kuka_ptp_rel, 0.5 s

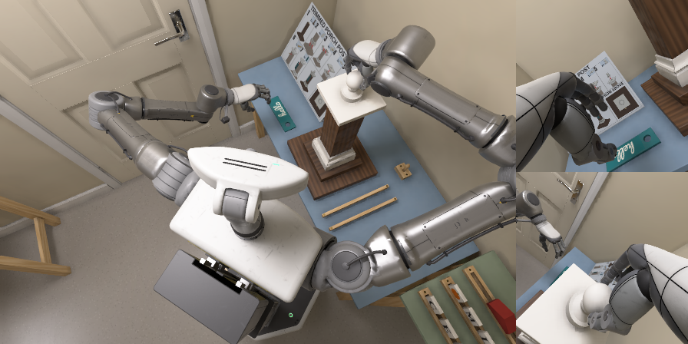R joints 103 60 -72 119 100 -58 26, 563 -26 1210, 0 -2 -100, 51 86 -2, 27, tips 14 20 134, 16 79 135, 7 47 72, -11 44 64. L joints 18 80 -57 116 -17 -9 84, 542 300 860, 31 -21 -93, -76 53 -37, 54, tips 13 -16 134, 25 -86 135, 6 -86 135, -11 -86 131. Torso joints 719. Base. Camera -39 -141 1997, 27 25 -93, 51 -86 -8

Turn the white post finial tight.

R: PTP_REL {A1 9.82, A2 -6.31, A3 -9.39, A4 4.81, A5 -14.83, A6 -20.87, A7 59.52}
R: GRIP(26.8)
R: SET_thumb({thumb_x -0.6, thumb_y -14.1, thumb_z 2.6})
R: SET_index({index_x -1.3, index_y 11.9, index_z 2.1})
R: SET_middle({middle_x 0.0, middle_y 0.1, middle_z 0.7})
R: SET_ring({ring_x 0.0, ring_y 0.2, ring_z 0.9})
L: PTP_REL {A1 0.11, A2 -0.05, A3 -0.13, A4 -0.02, A5 0.01, A6 -0.07, A7 -0.03}
